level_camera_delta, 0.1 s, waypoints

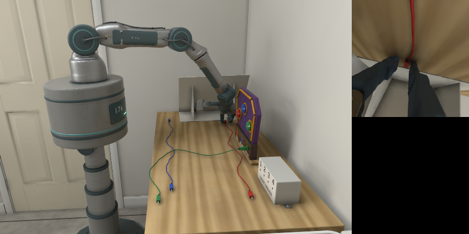R 261 543 1497, 6 77 64, -100 1 7, 28. Base. Camera 562, -1 32 95, 100 3 0

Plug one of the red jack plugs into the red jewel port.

R503500499500498500472 B500500500
